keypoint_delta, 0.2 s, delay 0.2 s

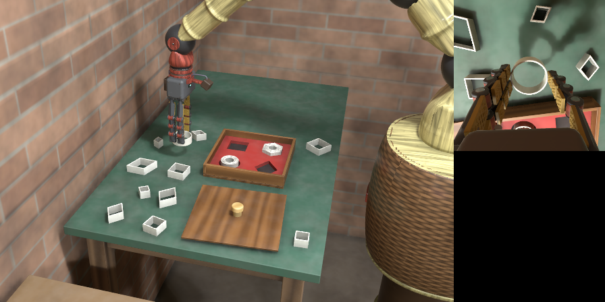R -114 721 1372, 0 100 1, 35 0 94, 56. Base. Camera 1601, 1 50 87, 100 -2 0

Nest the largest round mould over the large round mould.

R578488458508500503495500496 B500500500
